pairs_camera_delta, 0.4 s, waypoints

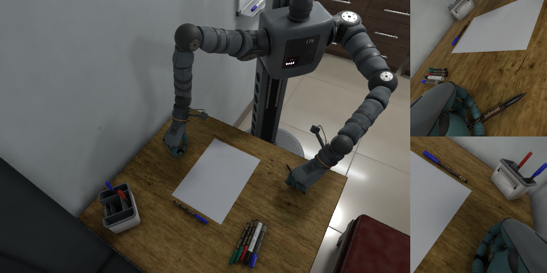R -94 66 1097, 17 65 74, -56 69 -47, 0, tips 18 35 106, 19 56 108, 6 44 66, -10 40 58, -21 40 53. L 330 170 975, 9 62 78, 94 -32 15, 0, tips 18 -36 105, 19 -56 108, 7 -43 66, -9 -40 59, -21 -40 53. Camera 1656, -8 -61 -79

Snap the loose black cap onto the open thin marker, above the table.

R: position x=+12 y=-20 z=-29 rotation rx=+2.5 ry=+3.6 rz=-1.1 thumb thumb_x=+0 thumb_y=+5 thumb_z=-2 index index_x=+1 index_y=-6 index_z=-3 middle middle_x=+0 middle_y=+1 middle_z=-3 ring ring_x=-1 ring_y=+2 ring_z=-2 little little_x=+0 little_y=+1 little_z=-1 | L: position x=-8 y=-22 z=-26 rotation rx=-0.3 ry=+0.1 rz=+0.5 thumb thumb_x=+0 thumb_y=-7 thumb_z=-3 index index_x=+1 index_y=+9 index_z=-5 middle middle_x=+0 middle_y=-1 middle_z=-3 ring ring_x=-1 ring_y=-2 ring_z=-2 little little_x=+0 little_y=-1 little_z=-2
